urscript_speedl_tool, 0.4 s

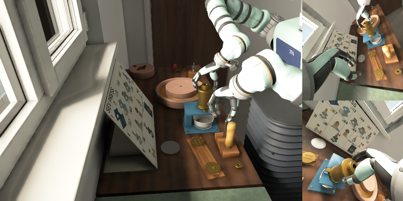R 192 476 862, 0 100 -1, -96 0 29, 54, tips 10 6 104, 18 73 105, 3 73 105. L 184 409 577, 0 100 0, 60 0 -80, 25, tips 13 -20 104, 18 -58 105, 3 -58 105. Base. Camera 661, -3 52 86, 100 5 0

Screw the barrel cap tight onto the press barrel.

speedl(in_tool([-0.001, 0.001, 0.001, 0.00, 0.00, 0.22]), a=5) # right
rq_move(134) # right
set_thumb([0.000, 0.025, -0.005]) # right
set_index([-0.001, -0.018, -0.001]) # right
set_middle([0.000, -0.011, -0.002]) # right
speedl(in_tool([0.000, -0.001, 0.000, 0.00, 0.00, 0.00]), a=5) # left
rq_move(176) # left
set_thumb([0.000, 0.000, 0.000]) # left
set_index([0.000, 0.000, 0.000]) # left
set_middle([0.000, 0.000, 0.000]) # left
set_base([0.000, 0.000, 0.000])
